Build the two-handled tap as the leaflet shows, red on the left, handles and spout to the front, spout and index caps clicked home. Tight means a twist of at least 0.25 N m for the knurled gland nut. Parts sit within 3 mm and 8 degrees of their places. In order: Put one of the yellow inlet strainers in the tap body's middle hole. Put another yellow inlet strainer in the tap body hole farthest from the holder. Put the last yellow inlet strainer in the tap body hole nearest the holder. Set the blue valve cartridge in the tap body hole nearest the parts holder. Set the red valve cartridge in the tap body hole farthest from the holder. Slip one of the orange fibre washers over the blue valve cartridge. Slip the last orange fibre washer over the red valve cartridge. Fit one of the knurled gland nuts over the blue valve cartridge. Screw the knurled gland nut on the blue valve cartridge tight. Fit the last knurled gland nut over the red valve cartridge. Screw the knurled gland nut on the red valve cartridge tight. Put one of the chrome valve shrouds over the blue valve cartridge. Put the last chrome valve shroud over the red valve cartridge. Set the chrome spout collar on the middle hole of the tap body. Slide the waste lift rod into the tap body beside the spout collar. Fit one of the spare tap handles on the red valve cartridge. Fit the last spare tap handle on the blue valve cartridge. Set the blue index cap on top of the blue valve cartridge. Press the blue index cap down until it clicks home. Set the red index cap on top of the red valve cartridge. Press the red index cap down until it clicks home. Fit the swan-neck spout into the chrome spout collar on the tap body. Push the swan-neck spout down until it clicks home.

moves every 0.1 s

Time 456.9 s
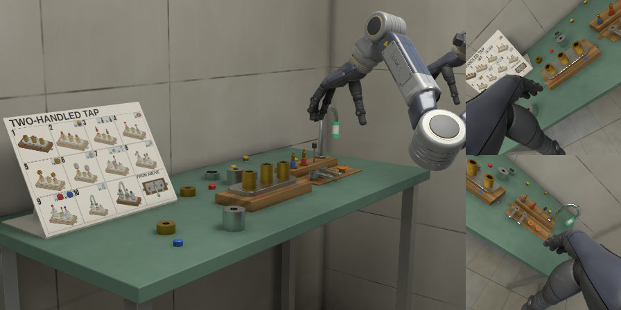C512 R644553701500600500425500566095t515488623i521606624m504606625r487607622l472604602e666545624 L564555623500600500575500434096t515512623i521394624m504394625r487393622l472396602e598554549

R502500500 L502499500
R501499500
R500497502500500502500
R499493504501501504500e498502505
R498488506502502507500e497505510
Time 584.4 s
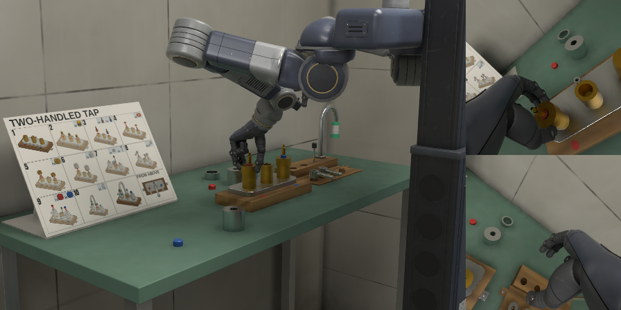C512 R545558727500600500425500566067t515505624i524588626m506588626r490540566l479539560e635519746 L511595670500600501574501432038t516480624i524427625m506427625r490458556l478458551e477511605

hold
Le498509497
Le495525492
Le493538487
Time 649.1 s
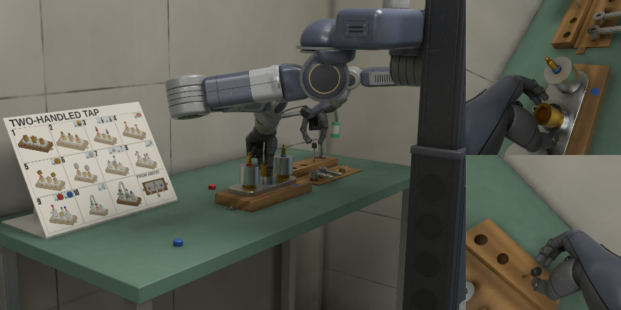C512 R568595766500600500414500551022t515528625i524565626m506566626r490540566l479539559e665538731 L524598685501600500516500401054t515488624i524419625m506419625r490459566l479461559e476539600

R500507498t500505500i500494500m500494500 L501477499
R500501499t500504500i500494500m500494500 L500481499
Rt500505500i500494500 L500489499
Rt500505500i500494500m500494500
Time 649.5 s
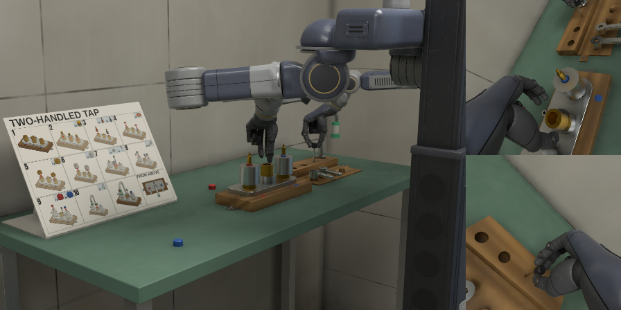C512 R568597766500600500414500551011t515533625i524558626m506560626r490540566l479539559e665540731 L524590686501600500516500401054t515488624i524419625m506419625r490459566l479461559e475535600

Rt500500499m500494500
Rt501505498i499497498m500497498r500501499
Rt501513496i498495498m500496497r500500498l500501498
Rt502521493i498494497m500495496r500500497l501500497
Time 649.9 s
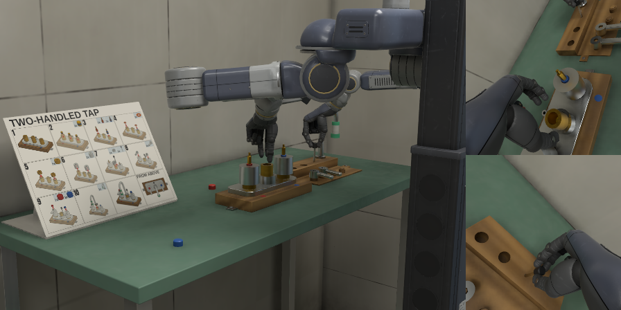C512 R568597766500600500414500551008t515533624i524556625m506557625r490540565l479539559e665540731 L524590686501600500516500401054t515488624i524419625m506419625r490459566l479461559e475535600

R500497498i498492497m500493497r500500497l501500497 L500497498
R500486499t502517494i498490496m500492496r500500497l501501497 L500485498
R499474498m499491496r500500497l500500498 L497473497500499500500e500481500
R495468491500499500500r500500497l500500498e499481504 L487468492500494500500e497479490
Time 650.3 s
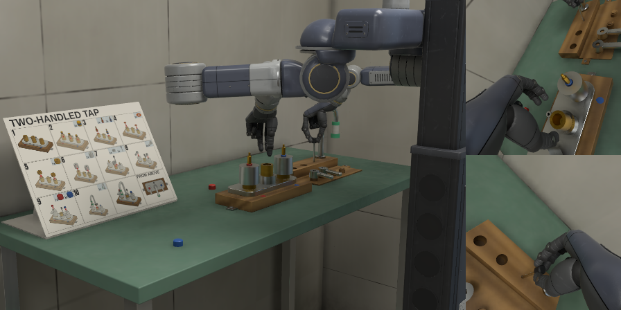C512 R567592766500600500414500551007t515535624i524556626m506558625r491540562l479540555e666537731 L523584685501600500517500401054t515488624i524419625m506419625r490459566l479461559e475531600

R488467482500497500500r500500497l500500498 L474471486500488500500t500495500i499504500m500504500
R479475471500496500500 L462488481500483500500t500490500i499505500m500505500e500493470
R472486462500495500500r499501497l500501498 L456506477500480500500t500495500i500505500m500505500e502501467
R469490459500494500500 L454513475500478500500t500496500i500505500m500505500e503505466
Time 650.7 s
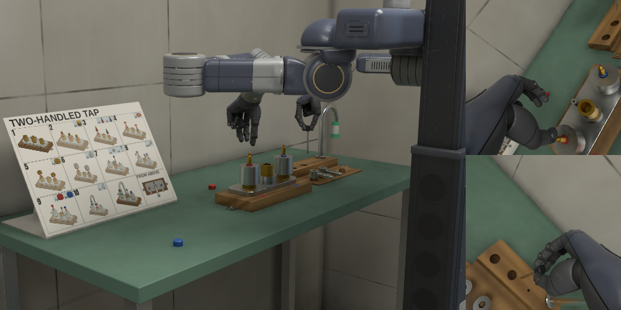C512 R561581757500600500412500547006t515535624i524556626m505557625r491540559l479540553e661530735 L511577679500600500536500407044t515482624i523423625m506423625r490459566l479461559e475527587

R469491459500494500500 L455515474500477500500t500497500i500505500m500505500
R470490459500495500500e468493518 L457515473500477500500t500498500i500501500m500501500
R470490458500495500500r500501499l500501499e465491517 L459515471500477501500t500491499i500503500m500503499r500500498l500499499
R470490458500494500500e459489515 L461515468500477501500t500498500i500501500m500501500r499500500l501500500
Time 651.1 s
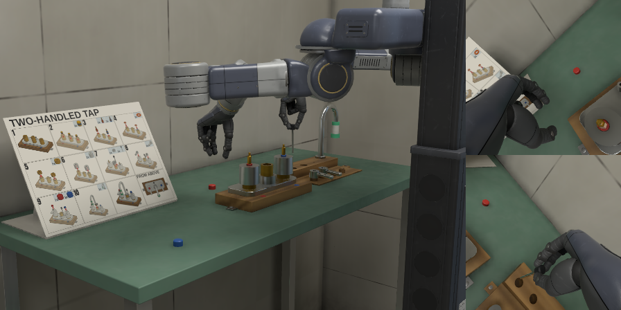C512 R545577737500600500408500538006t515535624i524556626m505557625r490541557l479540552e647527743 L489585666501600501570500428036t515478624i524427625m506427625r490459566l479461559e478531573

R470491459500494500500e457491513 L462515466500476500500t500493499i500505499m500505499r500500499l500500499e510508476
R470490459500494501500e454493511 L466516463499475500500t500503500i500501500m500500501r500500501l500500501e509508476
R470490459500494501500t501517494r500502499l500501500e452492508 L471516459499474501500e510508476
R470491459500494500500e449492504 L477516456500475501500e514510475
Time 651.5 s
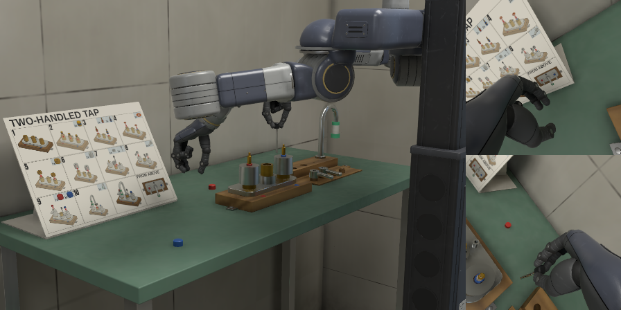C512 R531573718500600500404500529006t515535624i524556626m505557625r490542556l478541551e627522747 L473592649500600500592500460032t515476624i524429625m506429625r490459566l478461559e483535561

R470490459500494500500e448492501 L483516453500475500500i500499500e515509474
R471490459499495500500e449492497 L489516451500475500500e517509473
R472491462500495500500e452493493 L494515450499476501500e519509474
R477492469500496501500e461495492 L498515449499477500500e522509474
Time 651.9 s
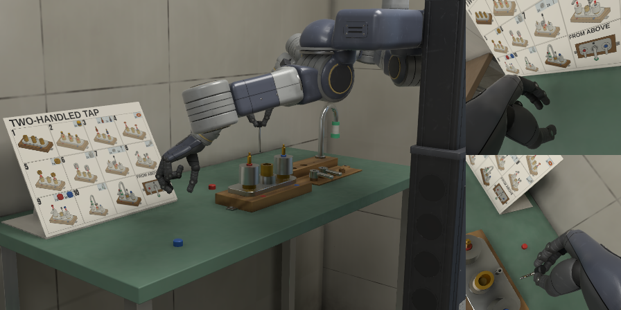C512 R518569701501600500402501521006t515535624i524556626m505557625r490543556l478542551e605519746 L467600628500600501600500497034t515478624i524429625m506429626r490459566l478461560e491539548

R484494477500497501500e473497493 L500515449499477500500e524509475
R493496488 L502514449499477500500e526508475
L503514450500478500500e529506475
L504513450500478500500e529504479
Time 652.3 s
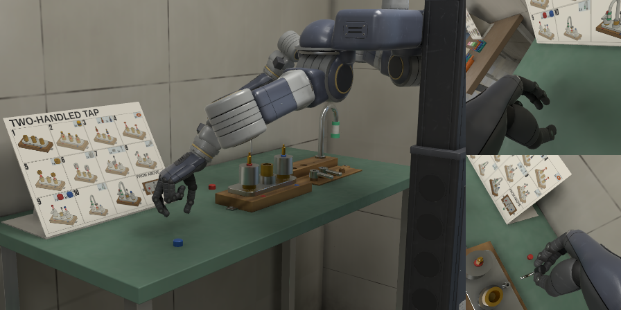C512 R513567694500600501402500519006t515535624i524556626m505557625r490543556l478542551e597517744 L467607605500600501595500532034t515478624i524429625m506429626r490459566l478461560e504542536

L505512453499479500500
L505510461499484500500
R501500500 L504508471499488500500
L503504485
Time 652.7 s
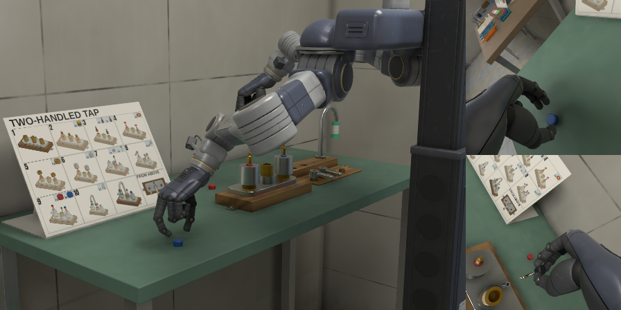C512 R513567694500600500402500519006t515535624i524556626m505557625r490543556l478542551e597518744 L469612587500600500583500555034t515478624i524429625m506429626r490459566l478461560e515544529

L502501496500498500500
hold
hold
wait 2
R502499501 L502498501
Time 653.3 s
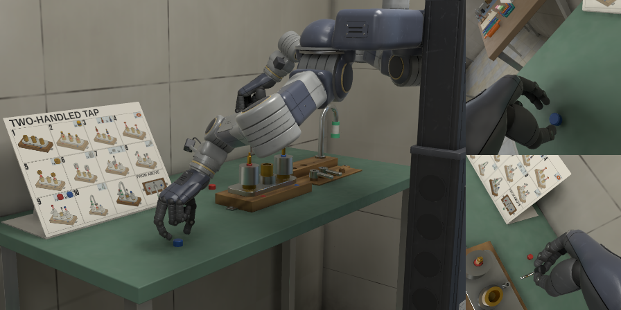C512 R513568694500600500402500519006t515535624i524556626m505557625r490543556l478542551e597518744 L469612586500600500582500557034t515478624i524429625m506429626r490459566l478461560e516544529

hold
hold
R502500500
hold
hold
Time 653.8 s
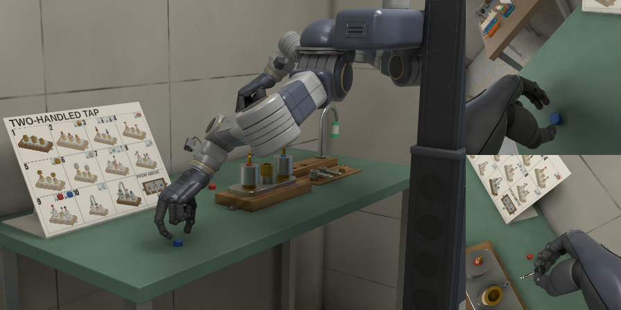C512 R513568694500600500402500519006t515535624i524556626m505557625r490543556l478542551e598518744 L470612586500600500582500557034t515478624i524429625m506429626r490459566l478461560e516544529

R508506501497500504500
R514514502494500509500
R517517502492500511500
R517517501491500512500
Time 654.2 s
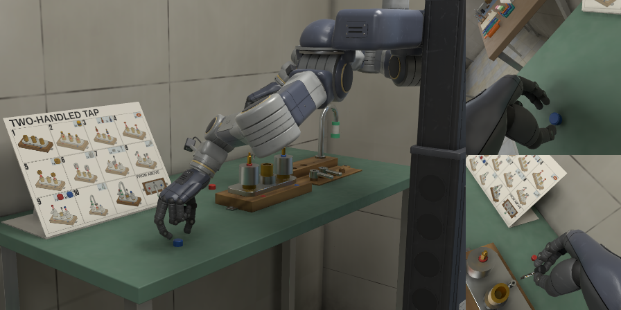C512 R518574695487599491402489519006t515535624i524556626m505557625r490543556l478542551e608526747 L470612587500600500582500557034t515478624i524429625m506429626r490459566l478461560e516544529

R513516501493499510500
R509514500496499507500e524523499
R505513500497500504500e516515499
R503511501498500502500
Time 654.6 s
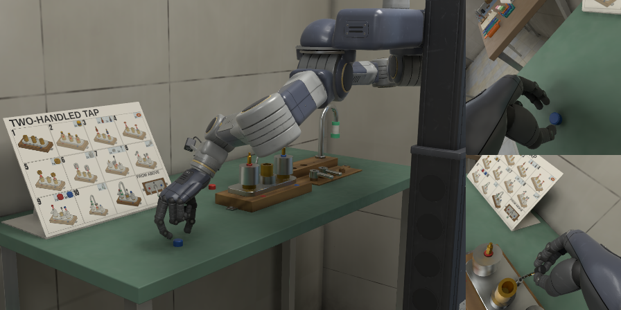C512 R521580695478596484404481520006t515535624i524556626m505557625r490543556l478542551e620538747 L470612586500600500582500557034t515478624i524429625m506429626r490459566l478461560e516544529

R502506501
hold
hold
hold
R501501499500500501500
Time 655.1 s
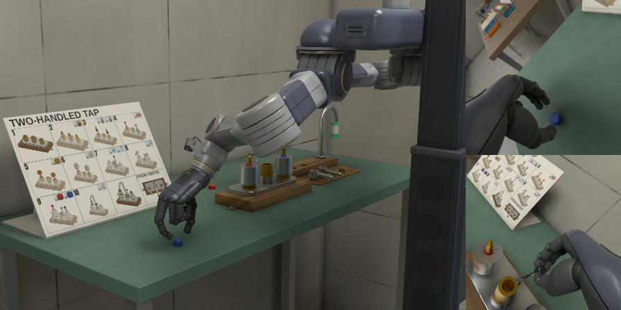C512 R521581695477596484404481519006t515535624i524556626m505557625r490543556l478542551e621539747 L470612587500600500582500557034t515478624i524429625m506429626r490459566l478461560e516544529

R501503499
R500503499501501499500
R498501498503501497500
R497500497504500495500
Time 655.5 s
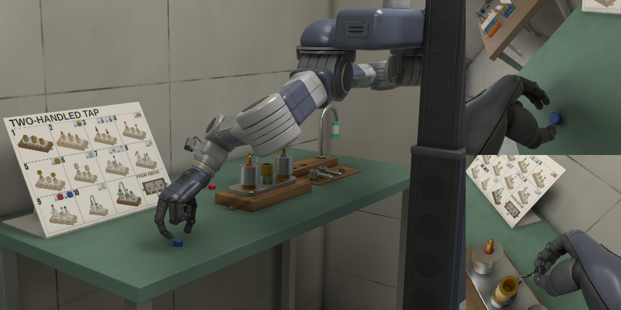C512 R521582694480597487403483520006t515535624i524556626m505557625r490543556l478542551e618539747 L470612587500600500582500557034t515478624i524429625m506429626r490459566l478461560e516544529

R496500497503500495500
R496501497503500495500
R497500497504500495500
R497500496504500494500
